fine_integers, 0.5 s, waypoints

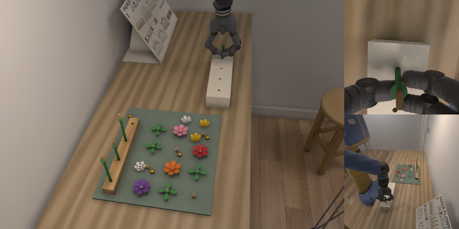R 678 -479 86, -7 -1 -100, -97 -22 8, 0, tips 0 -14 159, 15 9 160, -15 7 159. Base. Camera 427 575 817, 31 -63 -71, -92 -38 -6
67792,-47904,8571,24104,-19212,-760,0,0,-1441,15868,1517,918,16000,-1517,663,15929,0,0,0

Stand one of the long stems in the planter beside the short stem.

67807,-47899,8578,24107,-19210,-766,3199,0,-2811,15875,1517,2623,15999,-1517,2594,16027,1,1,-1
